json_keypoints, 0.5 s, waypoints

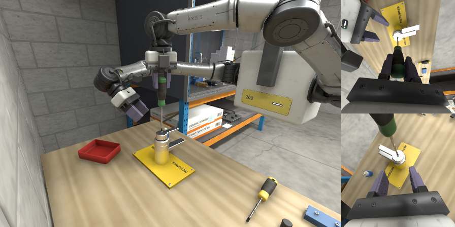R 588 -184 209, -50 50 -71, 70 71 0, 52. L 530 -132 324, 0 2 -100, -96 29 0, 28. Base. Camera 804 343 426, -52 -78 -36, -84 55 2
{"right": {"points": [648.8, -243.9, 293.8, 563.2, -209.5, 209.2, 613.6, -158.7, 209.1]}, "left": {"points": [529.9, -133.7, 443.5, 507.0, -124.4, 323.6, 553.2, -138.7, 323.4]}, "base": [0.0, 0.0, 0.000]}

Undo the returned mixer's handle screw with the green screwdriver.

{"right": {"points": [648.1, -243.8, 293.4, 562.4, -209.4, 208.8, 612.9, -158.6, 208.7]}, "left": {"points": [531.5, -134.9, 450.1, 520.8, -132.4, 330.2, 540.9, -132.8, 330.1]}, "base": [-0.1, 0.1, 0.000]}
